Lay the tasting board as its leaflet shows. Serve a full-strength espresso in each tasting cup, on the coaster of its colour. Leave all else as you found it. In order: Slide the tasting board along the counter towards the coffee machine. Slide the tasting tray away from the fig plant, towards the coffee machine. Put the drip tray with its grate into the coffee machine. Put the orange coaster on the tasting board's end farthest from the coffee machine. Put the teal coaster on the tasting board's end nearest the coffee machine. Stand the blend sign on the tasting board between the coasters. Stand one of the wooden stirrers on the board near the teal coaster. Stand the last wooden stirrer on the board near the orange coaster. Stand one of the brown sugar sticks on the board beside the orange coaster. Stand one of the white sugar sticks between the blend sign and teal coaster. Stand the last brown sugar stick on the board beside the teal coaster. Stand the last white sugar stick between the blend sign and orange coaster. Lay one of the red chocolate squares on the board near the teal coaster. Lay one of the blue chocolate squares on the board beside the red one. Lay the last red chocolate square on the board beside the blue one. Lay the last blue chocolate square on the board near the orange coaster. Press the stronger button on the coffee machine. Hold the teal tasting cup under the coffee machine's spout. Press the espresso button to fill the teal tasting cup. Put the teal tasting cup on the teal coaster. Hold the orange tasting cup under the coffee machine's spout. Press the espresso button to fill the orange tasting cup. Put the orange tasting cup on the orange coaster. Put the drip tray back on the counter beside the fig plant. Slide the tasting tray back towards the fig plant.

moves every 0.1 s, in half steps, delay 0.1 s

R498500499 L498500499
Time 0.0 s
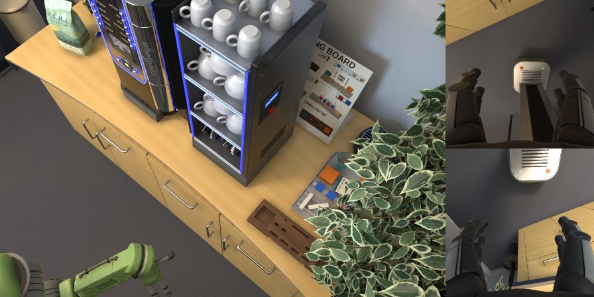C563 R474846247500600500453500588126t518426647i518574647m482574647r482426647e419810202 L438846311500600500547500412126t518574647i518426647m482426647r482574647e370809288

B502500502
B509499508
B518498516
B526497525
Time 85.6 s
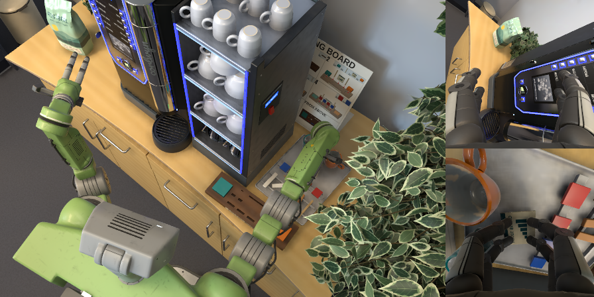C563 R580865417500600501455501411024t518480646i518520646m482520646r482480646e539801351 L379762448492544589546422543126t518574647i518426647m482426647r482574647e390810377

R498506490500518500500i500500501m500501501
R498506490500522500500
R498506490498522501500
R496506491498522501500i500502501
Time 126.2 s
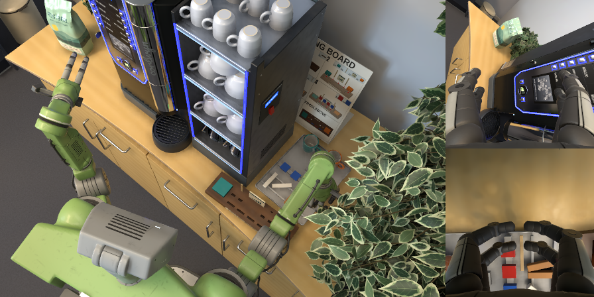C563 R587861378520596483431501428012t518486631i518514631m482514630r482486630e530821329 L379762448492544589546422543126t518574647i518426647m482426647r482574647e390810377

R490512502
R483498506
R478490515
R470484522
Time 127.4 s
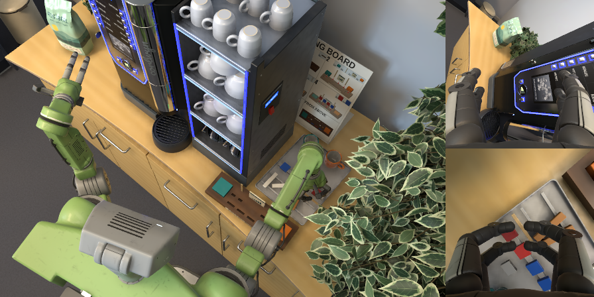C563 R577860386518597483402518499012t518486631i518514631m482514630r482486630e526820333 L379762448492544589546422543126t518574647i518426647m482426647r482574647e390809376

R499500498519606482500e501502504
R499500498519606482500e501498502
R499498498521606481500e501498502
R501500497521606481500e501502502
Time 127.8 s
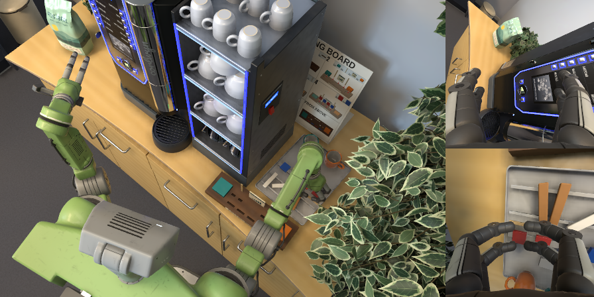C563 R577860386518597483434524571012t518486631i518514631m482514630r482486630e526820333 L379762448491544589546422543126t518574647i518426647m482426647r482574647e390809376

R500500496519608482500e501500504
R499498496519606482500e501498504
R499498498519600482500e501498504
R501500497518590485500e501500502
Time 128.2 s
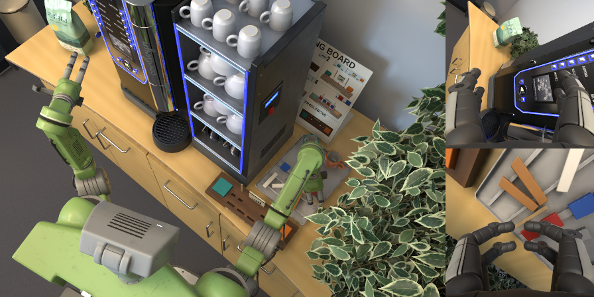C563 R577860386518597483507516599012t518486631i518514631m482514630r482486630e526820333 L379762448491544589546422543126t518574647i518426647m482426647r482574647e390809376

R509502490513566489500
R517504483508542493500
R522504479507532495500
R523504476505530496500
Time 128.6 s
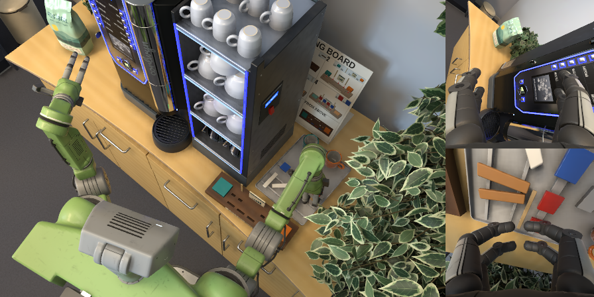C563 R580861383517597484544507589012t518486631i518514631m482514630r482486630e528822332 L379762448492544589546422543126t518574647i518426647m482426647r482574647e390809376

R523504476504530494500e510502492 Le503500503
R522504479506530493500e511504494
R518506480505526496500e509508495
R517506483505522496500e509508495
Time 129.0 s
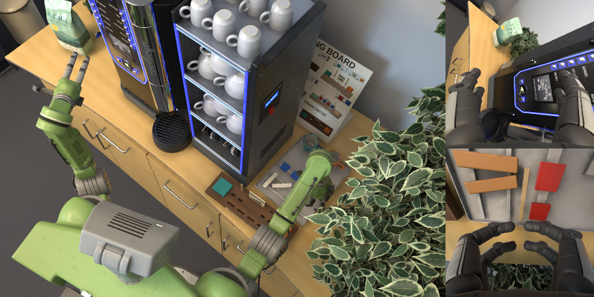C563 R584862379517597483563502578012t518486631i518514631m482514630r482486630e530823330 L379762448492544589546422543126t518574647i518426647m482426647r482574647e390810377

R513510489503516497500
R507516491501508497500
R502512495
hold
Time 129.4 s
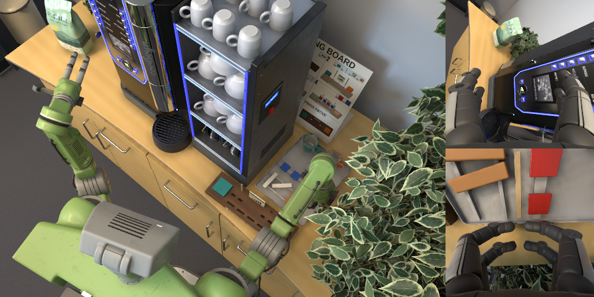C563 R587865377518597483569500573012t518486631i518514631m482514630r482486630e530825329 L379762448492544589546422543126t518574647i518426647m482426647r482574647e390809377

hold
R499498498500502500500
hold
hold
R499512498
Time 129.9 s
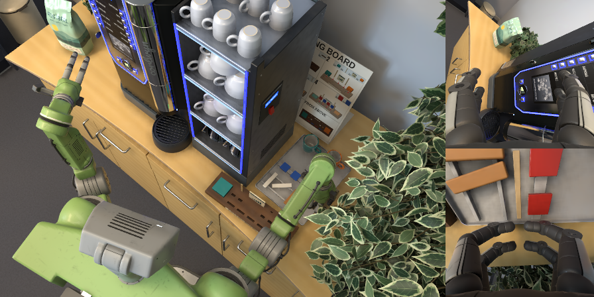C563 R587865377518597483569500572012t518486631i518514631m482514630r482486630e530825329 L379762448492544589546422543126t518574647i518426647m482426647r482574647e390810377

R497522499502498499500
R497522497
R499516496
R501510497
